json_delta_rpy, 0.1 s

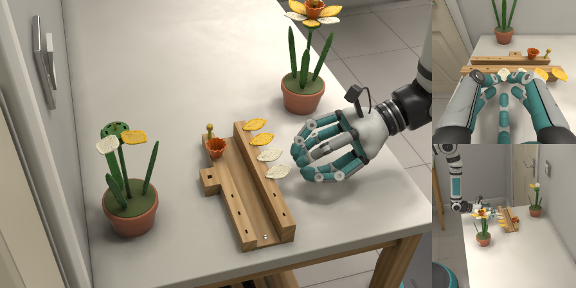R 620 -40 64, 91 -1 -41, -34 -59 -74, 29, tips 0 -23 146, 22 -8 147, 13 18 146, -13 19 146, -22 -7 147. Base. Camera 945 543 704, -20 -71 -68, -96 27 0

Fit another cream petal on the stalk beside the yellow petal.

{"arm": {"position": {"x": 0.9, "y": -0.3, "z": -0.4}}}
